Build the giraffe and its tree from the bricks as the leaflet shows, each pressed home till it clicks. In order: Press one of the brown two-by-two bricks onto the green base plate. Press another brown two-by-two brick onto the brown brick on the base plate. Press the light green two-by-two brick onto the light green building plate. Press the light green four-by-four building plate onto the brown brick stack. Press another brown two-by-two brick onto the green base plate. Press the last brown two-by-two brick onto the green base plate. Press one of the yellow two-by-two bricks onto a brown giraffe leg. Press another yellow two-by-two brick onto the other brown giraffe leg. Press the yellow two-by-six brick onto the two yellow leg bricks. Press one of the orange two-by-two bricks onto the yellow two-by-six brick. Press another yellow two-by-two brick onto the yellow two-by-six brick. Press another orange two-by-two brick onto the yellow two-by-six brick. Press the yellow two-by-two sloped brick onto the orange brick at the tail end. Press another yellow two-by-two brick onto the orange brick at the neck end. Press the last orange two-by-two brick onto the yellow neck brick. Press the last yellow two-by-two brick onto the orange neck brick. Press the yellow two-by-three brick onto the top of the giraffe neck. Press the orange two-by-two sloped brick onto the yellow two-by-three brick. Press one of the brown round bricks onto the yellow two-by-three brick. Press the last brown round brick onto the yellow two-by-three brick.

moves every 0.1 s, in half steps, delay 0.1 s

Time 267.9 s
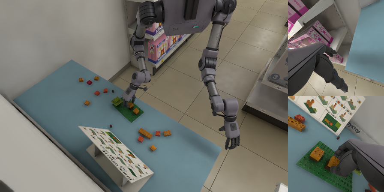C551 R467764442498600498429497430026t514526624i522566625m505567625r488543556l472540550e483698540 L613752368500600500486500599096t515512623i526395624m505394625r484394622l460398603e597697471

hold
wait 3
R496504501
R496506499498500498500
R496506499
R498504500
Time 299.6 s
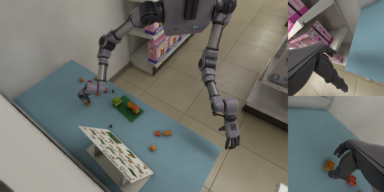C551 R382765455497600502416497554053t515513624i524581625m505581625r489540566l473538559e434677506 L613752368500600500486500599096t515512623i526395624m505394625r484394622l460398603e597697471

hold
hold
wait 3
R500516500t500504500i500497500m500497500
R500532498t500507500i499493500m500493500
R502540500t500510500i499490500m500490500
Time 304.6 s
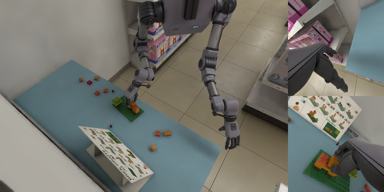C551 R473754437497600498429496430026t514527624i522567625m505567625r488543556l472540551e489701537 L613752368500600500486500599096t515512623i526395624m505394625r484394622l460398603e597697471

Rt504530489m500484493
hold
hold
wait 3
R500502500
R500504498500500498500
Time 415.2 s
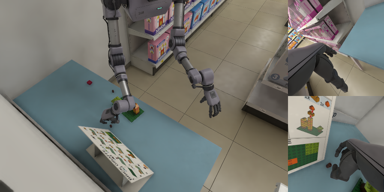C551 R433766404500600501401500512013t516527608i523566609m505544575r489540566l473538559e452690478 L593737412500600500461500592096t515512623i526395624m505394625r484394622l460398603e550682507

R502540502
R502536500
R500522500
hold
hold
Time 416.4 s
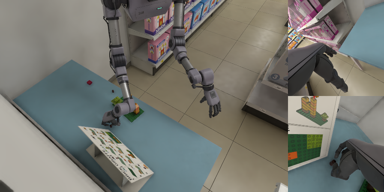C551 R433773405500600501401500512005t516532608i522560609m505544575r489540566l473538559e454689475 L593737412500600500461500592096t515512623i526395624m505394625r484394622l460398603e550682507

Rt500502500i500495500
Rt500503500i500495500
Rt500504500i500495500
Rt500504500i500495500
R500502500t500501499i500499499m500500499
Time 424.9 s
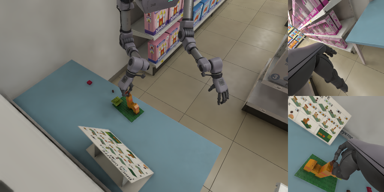C551 R466731440500600500428500431000t515535609i521553610m505545563r488542556l472539552e463696535 L611737436500600500461500592096t515512623i526395624m505394625r484394622l460398603e569682531

R500506500
R500506500
R500508502
hold
hold
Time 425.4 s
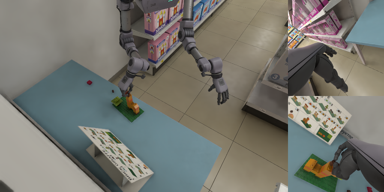C551 R466732440500600500428500431000t515535609i521553610m505545563r488542556l472539552e463696536 L611737436500600500461500592096t515512623i526395624m505394625r484394622l460398603e569682531

hold
R500508502
R500510502
R500512502
R499512504
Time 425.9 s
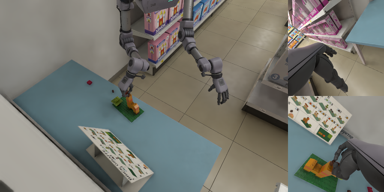C551 R466733440500600500428500431000t515535609i521553610m505545563r488542556l472539552e463696536 L611737436500600500461500592096t515512623i526395624m505394625r484394622l460398603e569682531

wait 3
R500506502t502504498i500497498
R500500500t500500501i500499500
Rt500499500i500501500
hold
Rt500498500i500502500
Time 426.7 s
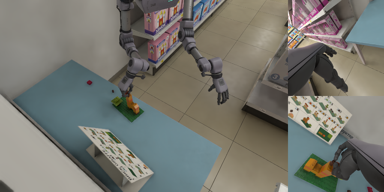C551 R466733440500600500428500431001t515534608i521553609m505545563r488542556l472539552e462696536 L611737436500600500461500592096t515512623i526395624m505394625r484394622l460398603e569682531

Rt500498500i500502500
Rt500495500i501508500m500499504r500499504l500499503
R500496500t500492500i501511500m500499507r500499505l500499505
R500478500m500498507r500499505l500498505
R500460500t500497500m500500506r500499505l500499504
R495450505t500501500m500500504r500499505l500499503
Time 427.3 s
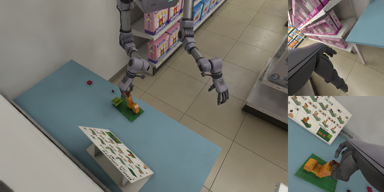C551 R466730440500600500428500431013t515526608i522565609m505543570r489541561l473538557e462696535 L611737436500600500461500592096t515512623i526395624m505394625r484394622l460398603e569682531

R488454513500498500500m500501503l500500502
R478472525500496500500
R467494538500496500500m500500501
R452520556502494500500
R438536570502492500500
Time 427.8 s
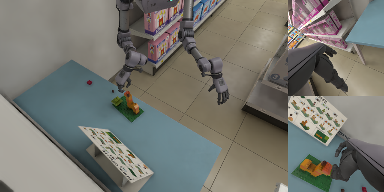C551 R460723446500600500430500429013t515527608i523565609m505544574r489540566l473537559e452694542 L611737436500600500461500592096t515512623i526395624m505394625r484394622l460398603e569682531

R426544583500492500500
R421546588500492500500
R421550590500490500500
R424550587500490500500
R433552578500492500500
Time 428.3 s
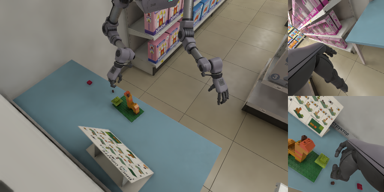C551 R442735467500600500436500423013t515527608i523565609m505543574r489540566l473537559e422675563 L611737436500600500461500592096t515512623i526395624m505394625r484394622l460398603e569682531

R443552563500494500500
R457560549500496500500
R467568538500496500500
R478578527
R485582518500498500500
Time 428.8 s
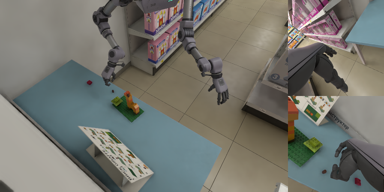C551 R429750481500600500440500420013t515527608i523565609m505543574r489540566l473537559e417667569 L611737436500600500461500592096t515512623i526395624m505394625r484394622l460398603e569682531

R493574509
R498556502
R500534500
hold
hold
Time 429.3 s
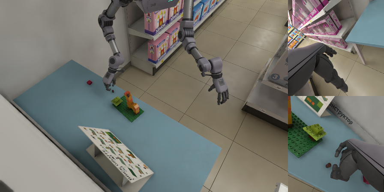C551 R428765483500600500440500420013t515527608i523565609m505543574r489540566l473537559e424673569 L611737436500600500461500592096t515512623i526395624m505394625r484394622l460398603e569682531

hold
hold
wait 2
R500516500
R500532500
R502540500
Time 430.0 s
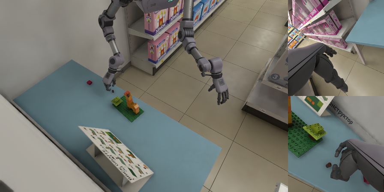C551 R428767483500600500440500420013t515527608i523565609m505543574r489540566l473537559e425675568 L611737436500600500461500592096t515512623i526395624m505394625r484394622l460398603e569682531

R500538500
R500524500
hold
R500500500
hold
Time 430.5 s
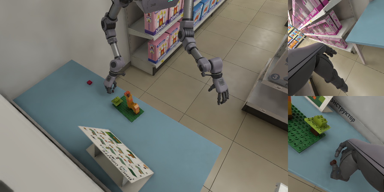C551 R428773483500600500440500420013t515527608i523565609m505543574r489540566l473537559e428677567 L611737436500600500461500592096t515512623i526395624m505394625r484394622l460398603e569682531

Rt500501500i500498500
Rt500505500i499495500
hold
Ri499495500
Rt500502500i499495500
Rt500502500i499495500
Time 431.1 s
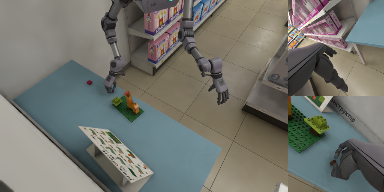C551 R428773483500600500440500420005t515532609i522559610m505543574r489540566l473537559e428677567 L611737436500600500461500592096t515512623i526395624m505394625r484394622l460398603e569682531

Rt500503500i499495500
Rt500503500i499495500
Rt500504500i499495500
Rt500500499i500499500
Rt501502498i500498498
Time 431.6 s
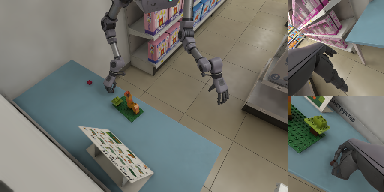C551 R428773482500600500440500420000t515534609i521553610m505543574r489540566l473537559e428677567 L611737436500600500461500592096t515512623i526395624m505394625r484394622l460398603e569682531

Rt501504498i500496497m500500497r500500497l500500498
hold
Rt501506498i500495497m500500497r500500497l500500497
Ri500494497m500500497r500500497
Rt501507497m500500497l500500498
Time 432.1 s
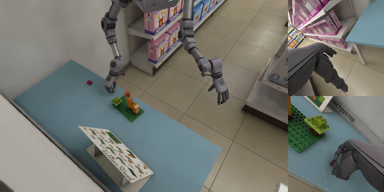C551 R428773482500600500440500420000t515535608i521553610m505543571r489540563l473538556e428677567 L611737436500600500461500592096t515512623i526395624m505394625r484394622l460398603e569682531

Rt501505498i500495497m500500497r500500497l500500498
R500498500t501504499i500497498m500500497r500501497l500500498
R500480500r500501498l500501498
R500458500r500501499l500501499
R500430498r500501500l500501500
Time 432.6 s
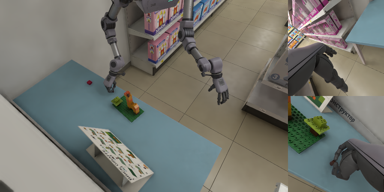C551 R428770482500600500440500420000t515535609i521553610m505544566r488541559l473538553e426675568 L611737436500600500461500592096t515512623i526395624m505394625r484394622l460398603e569682531

R503414496500498500500
R510412489500494500500i500496498r500500501
R519416482500492500500t501504498m500501500
R528424473500488500500t501505497i500495497m500501499r500500499l500501499
R537428467500486500500t501506497i500494497m500501498r500501498l500501498
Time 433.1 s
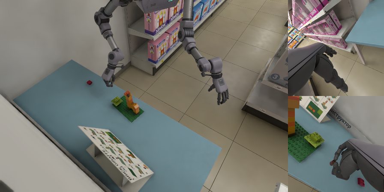C551 R431749480500600500443500418000t515535609i521553610m505544566r488541559l473539554e415666569 L611737436500600500461500592096t515512623i526395624m505394625r484394622l460398603e569682531

R544438456500482502500t501507497m500501498
R556444447500478502500m500500498r500501498l500501498
R569448435500472500500
R576450428500468500500i500494496m500500499
R584448419500464500500
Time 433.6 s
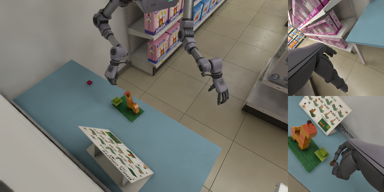C551 R444734467499600500460500408000t515535609i521553610m505545563r488543556l472540551e419674561 L611737436500600500461500592096t515512623i526395624m505394625r484394622l460398603e569682531

R586450419500464500500
R581452424498466500500
R574456431498468500500
R560470444500474500500
R544488458500480500500
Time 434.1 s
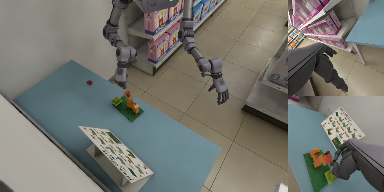C551 R465722448499600499489499401000t515535609i521553610m505545563r488543556l472540551e437688545 L611737436500600500461500592096t515512623i526395624m505394625r484394622l460398603e569682531

R530512472500486500500
R519530482500492500500
R509544491
R503544496
R500530502
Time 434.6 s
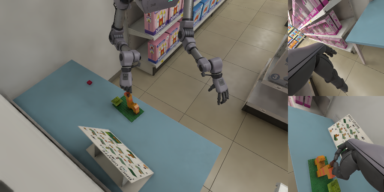C551 R471727442499600499498499400000t515535609i521553610m505545563r488543556l472540551e444691543 L611737436500600500461500592096t515512623i526395624m505394625r484394622l460398603e569682531

hold
hold
hold
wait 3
R492500497498500500500
R488500496
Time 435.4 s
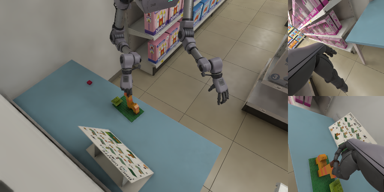C551 R471730442499600499498499400000t515535609i521553610m505545563r488543556l472540551e444691543 L611737436500600500461500592096t515512623i526395624m505394625r484394622l460398603e569682531

R490502497
R496504499
R500504500
R500504500
R500506500
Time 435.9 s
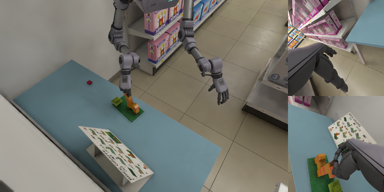C551 R469731442499600498498498400000t515535609i521553610m505545563r488543556l472540551e442691543 L611737436500600500461500592096t515512623i526395624m505394625r484394622l460398603e569682531

R500506500
R500506500
R500506500
hold
R500504502t502507497i499493495
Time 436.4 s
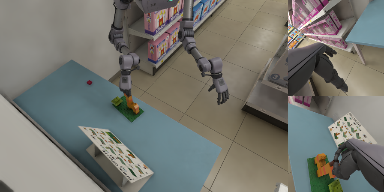C551 R469732441499600498498498400000t515535608i521553610m505545563r488543556l472540551e442691544 L611737436500600500461500592096t515512623i526395624m505394625r484394622l460398603e569682531

hold
hold
R500506502
R500510502
hold
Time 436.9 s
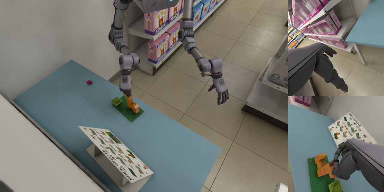C551 R469732441499600498498498400000t515535608i521553610m505545563r488543556l472540551e443691544 L611737436500600500461500592096t515512623i526395624m505394625r484394622l460398603e569682531

hold
R500504502t502505498i500494497
R500500500t501502499i500498499
Rt500499500i500501500
hold
Rt500498500i500502500
hold
Rt500496500i500503500
Rt500492500i501508500m500499503r500499503l500499502
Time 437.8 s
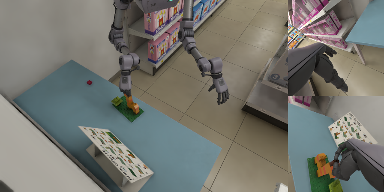C551 R469732441499600498498498400003t515533608i522555610m505545563r488543556l472540551e442691544 L611737436500600500461500592096t515512623i526395624m505394625r484394622l460398603e569682531

Ri501508500m500499507r500498506l500499504
Rt501495501m500498507r500497507l500499504
Rm500500506r500499505l500499505
Rm500500504r500500504l500499504
Rm500500503l500499504
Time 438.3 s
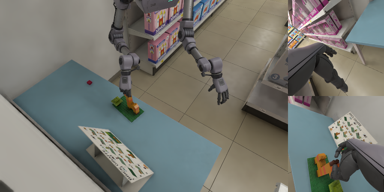C551 R469732441499600498498498400012t515526608i522563610m505543572r489540564l473539557e442691543 L611737436500600500461500592096t515512623i526395624m505394625r484394622l460398603e569682531

Rm500500502r500500502l500499502
R500500502
R499494508
R498488516
R497494522t500501500
R497506522t500502500
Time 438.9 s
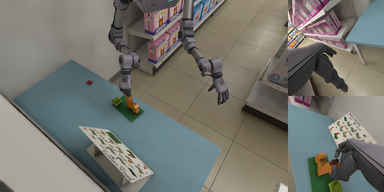C551 R469731443499600498498498400013t516526609i522563610m505543574r489540566l473538559e441690546 L611737436500600500461500592096t515512623i526395624m505394625r484394622l460398603e569682531

R498514516t500503500
R499516510
R499518504
R501518504
R499518506i500502503
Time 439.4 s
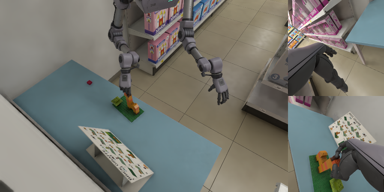C551 R468733446499600497498497400009t516529609i522561607m505543574r489540566l473538559e442690549 L611737435500600500461500592096t515512623i526395624m505394625r484394622l460398603e569682531

Ri500503504
Ri500504505
Ri500505506
R499514508i500506506
R499504506504500501500
R500496502i501507506
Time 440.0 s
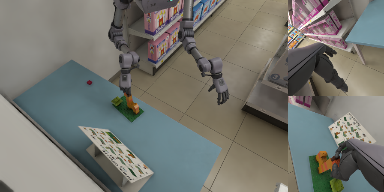C551 R468733446500600497498497400009t516529609i522562608m505543574r489540566l473538559e441690549 L611737435500600500461500592096t515512623i526395624m505394625r484394622l460398603e569682531

R500490500
R500486498
R500488498
Ri500498498
Ri500496497
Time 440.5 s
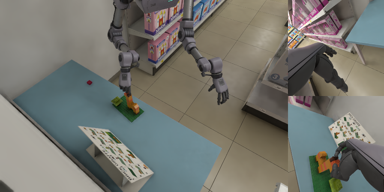C551 R468730446499600498498498400012t516529609i523567613m505543574r489540566l473538559e440690548 L611737436500600500461500592096t515512623i526395624m505394625r484394622l460398603e569682531

hold
R500498500t500499500i500500499
R500482500t500495499i501505499
R498464500t500491501i501508500
R495458493500496500500t500489500i501510500
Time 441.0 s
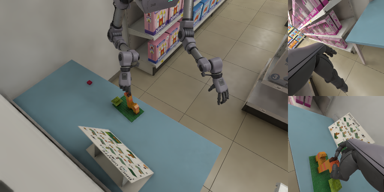C551 R468727446499600498498498400017t516524608i523569610m505543574r489540566l473538559e439689547 L611737436500600500461500592096t515512623i526395624m505394625r484394622l460398603e569682531

R490462486500490500500t500489503i501511503
R477476473500482500500t500489507i501511507
R465488461502472500500t500493506i501508507
R451494445502460500500
R444494434502454500500t500498501
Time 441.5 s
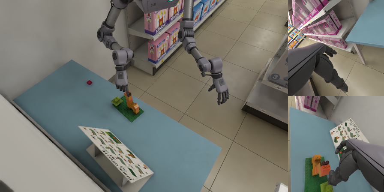C551 R462721438499600499519499402038t516510615i524584617m505543574r489540566l473538559e416677534 L611737436500600500461500592096t515512623i526395624m505394625r484394622l460398603e569682531

R451494443502462500500t500499501
R465496459502472498500
R483500479500484498500
hold
hold
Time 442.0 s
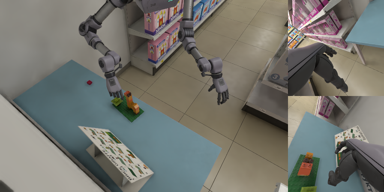C551 R454720429500600500540500408039t516509616i524584618m505543574r489540566l473538559e402661521 L611737436500600500461500592096t515512623i526395624m505394625r484394622l460398603e569682531

hold
hold
hold
hold
hold
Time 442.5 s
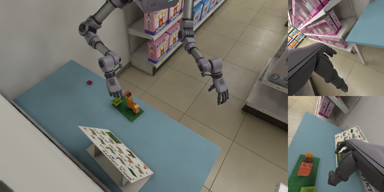C551 R454720429500600500539500408039t516509616i524584618m505543574r489540566l473538559e402661521 L611737436500600500461500592096t515512623i526395624m505394625r484394622l460398603e569682531

hold
hold
hold
hold
hold
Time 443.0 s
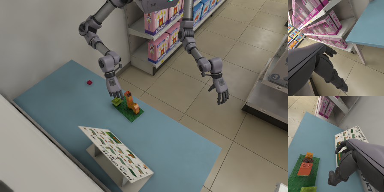C551 R454720429500600500539500408039t516509616i524584618m505543574r489540566l473538559e402661521 L611737436500600500461500592096t515512623i526395624m505394625r484394622l460398603e569682531

done
